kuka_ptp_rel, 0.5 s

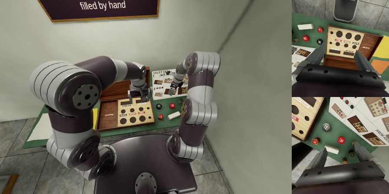R joints 16 31 15 93 2 38 115, 484 -305 1043, 6 0 -100, 73 -68 4, 87. L joints -36 12 7 108 0 53 36, 350 -21 1163, 0 0 -100, 0 100 0, 94. Torso joints 804. Base. Head -8 55. Camera 14 -11 1669, 57 -8 -82, -14 -99 0

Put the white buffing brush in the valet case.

R: PTP_REL {A1 2.13, A2 -1.07, A3 2.77, A4 7.31, A5 -0.10, A6 -8.01, A7 -19.02}
R: GRIP(78.4)
L: PTP_REL {A1 0.02, A2 -0.39, A3 0.88, A4 -0.51, A5 0.01, A6 0.03, A7 -0.03}
